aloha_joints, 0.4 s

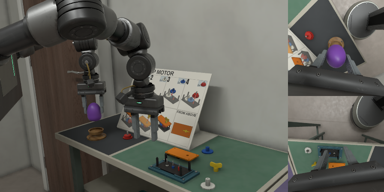R joints 111 29 -120 97 -68 16 107, 551 -251 942, 0 0 -100, -76 64 0, 49. L joints 107 23 -111 129 -69 4 -92, 408 162 921, 0 0 -100, -97 26 0, 58. Torso joints 703. Camera 404 -1105 1271, 17 96 -23, 98 -18 -6
[1.875, 0.410, -1.931, 2.245, -1.212, 0.073, -1.607, 0.53, 1.946, 0.502, -2.103, 1.701, -1.188, 0.278, 1.866, 0.44, 0.703]

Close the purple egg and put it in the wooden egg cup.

[1.812, 0.402, -1.958, 2.222, -1.204, 0.004, -1.628, 0.44, 1.945, 0.501, -2.103, 1.700, -1.188, 0.278, 1.865, 0.44, 0.703]
